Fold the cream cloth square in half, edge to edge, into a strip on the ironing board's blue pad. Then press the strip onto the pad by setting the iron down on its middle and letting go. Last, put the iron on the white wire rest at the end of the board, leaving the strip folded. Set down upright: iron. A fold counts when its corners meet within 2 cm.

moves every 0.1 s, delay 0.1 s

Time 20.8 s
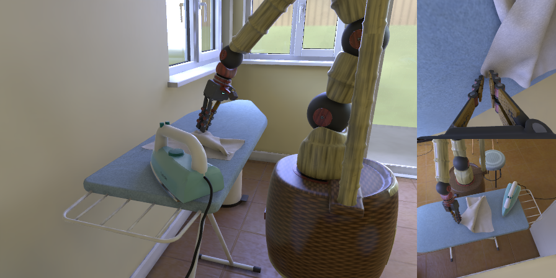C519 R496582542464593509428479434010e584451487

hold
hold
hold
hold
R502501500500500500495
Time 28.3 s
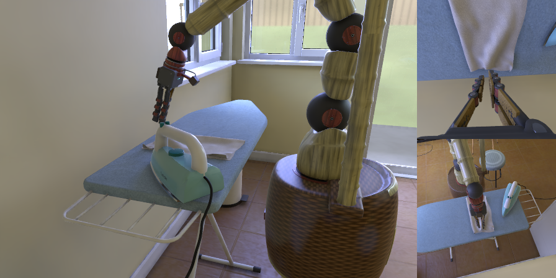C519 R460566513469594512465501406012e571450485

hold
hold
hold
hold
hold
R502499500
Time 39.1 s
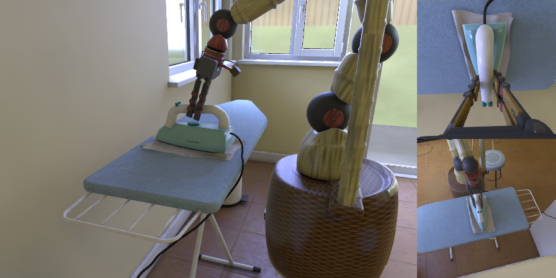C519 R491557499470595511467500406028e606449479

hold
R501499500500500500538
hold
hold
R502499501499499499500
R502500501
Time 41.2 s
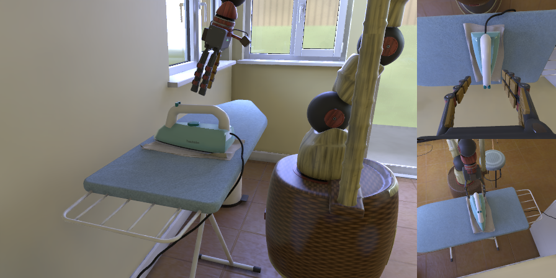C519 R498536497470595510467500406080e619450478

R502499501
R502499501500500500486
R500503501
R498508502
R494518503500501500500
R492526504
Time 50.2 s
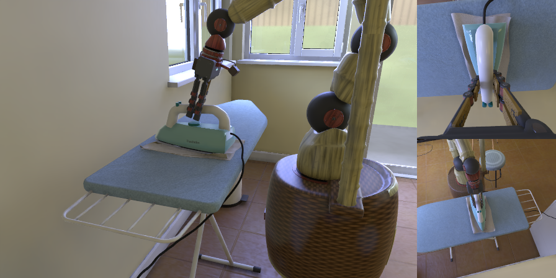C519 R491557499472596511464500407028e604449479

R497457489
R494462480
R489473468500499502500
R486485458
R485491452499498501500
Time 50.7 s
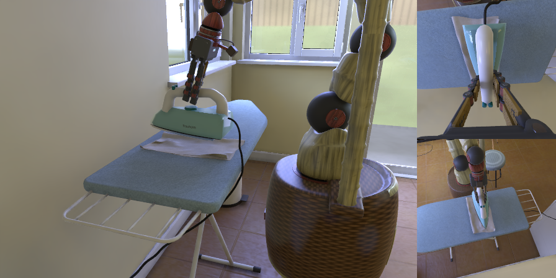C519 R488542491472595512463501407028e607448481

R484494451
R484495451
R484495450499499501500
R484495450
R484495450499498501500
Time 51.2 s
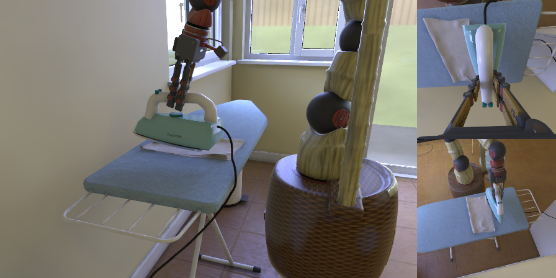C519 R479542466472595512465501407028e596447482

R485494451
R485494451
R484494450499499501500
R484494450
R484494451
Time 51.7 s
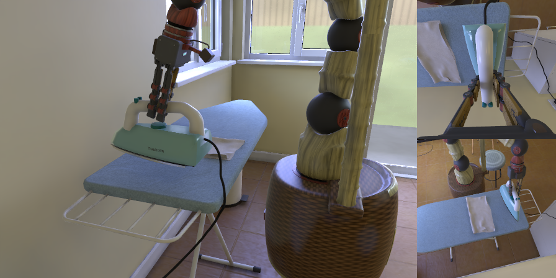C519 R470542440472595511466501406028e580447476

R484495452
R485495453499498501500
R486497455
R488501463
R492507472
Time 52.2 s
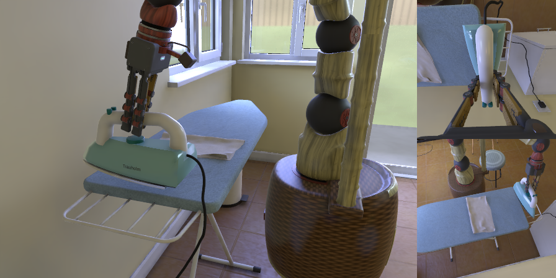C519 R462542414472596510467501405028e566451464

R495515482
R498520489
R500524496
R502523500
R502517502
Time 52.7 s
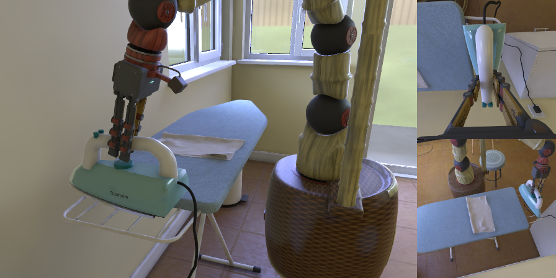C519 R458553404472595509468500405028e559455457

R502509501
R502501501
hold
R502494501500500501500
hold
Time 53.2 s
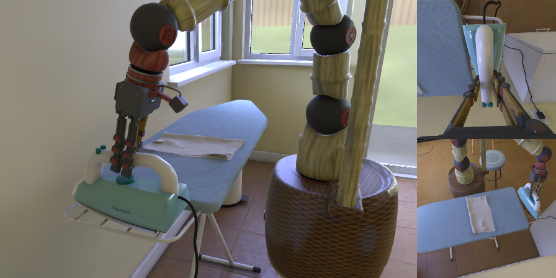C519 R458560404472595510468500405028e557456456

hold
hold
hold
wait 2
R502496501
R502498500
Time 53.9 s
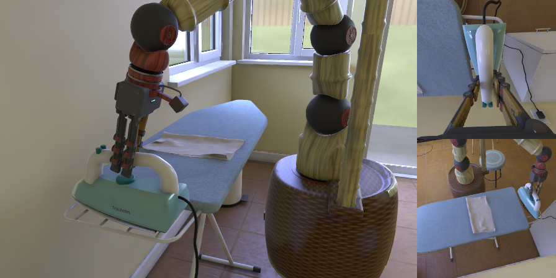C519 R458560404472595510468500405028e557456456

R502499500
R501499500
R501499501
R502499501
R503500501
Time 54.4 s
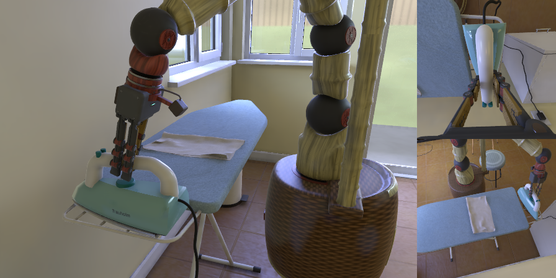C519 R458562404472595509468499405028e556456455

R502494500
hold
hold
hold
hold
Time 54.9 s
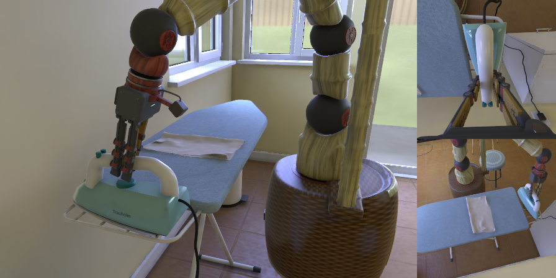C519 R458562404472595510468500405028e556456455

R502494501
R502497501500500501538
hold
hold
hold
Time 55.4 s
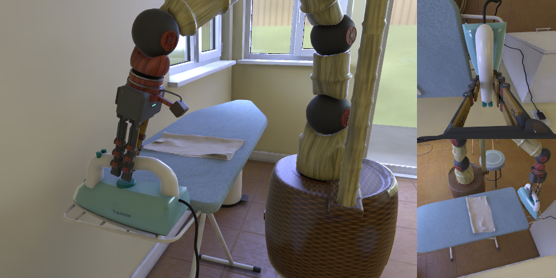C519 R458562405471595509468499405030e557456455

hold
R501501501
R501500501
hold
hold
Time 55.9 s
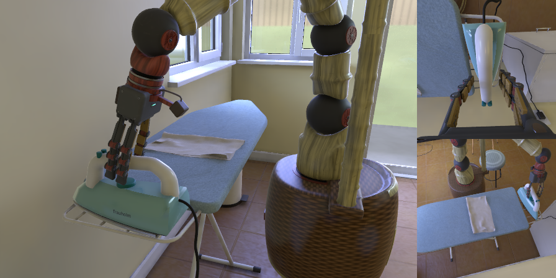C519 R458562404471595509468500405066e556456455

hold
R502497501500500500514
R503492500
R506484499
R509472498
R512462497
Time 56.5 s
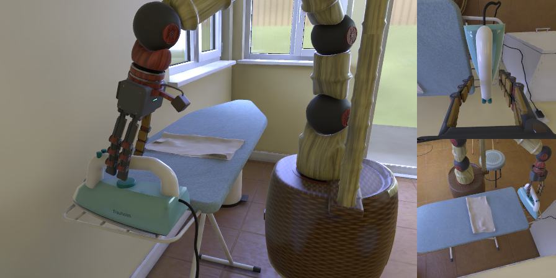C519 R459558404471595510468500405066e558456456

R514456496
R514455496
R513457496
R511462497
R509472498
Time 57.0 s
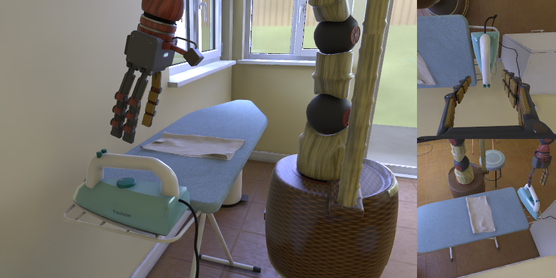C519 R466537402471595509468499405080e565451460

R506483499
hold
hold
R501498501
hold
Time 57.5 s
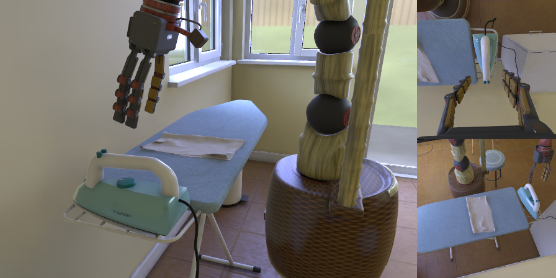C519 R467531401471595510468500405080e567450461

hold
hold
hold
hold
hold
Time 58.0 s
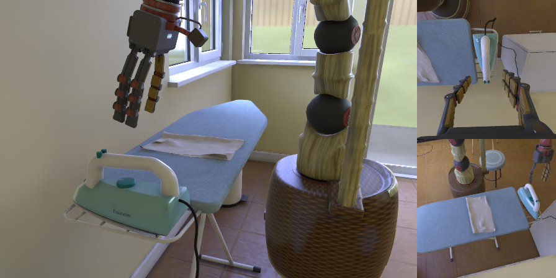C519 R467531401471595510468500405080e567450461

hold
hold
hold
hold
hold
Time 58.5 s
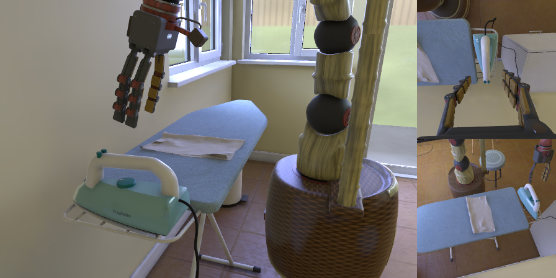C519 R467531401471595510468500405080e567450461

done
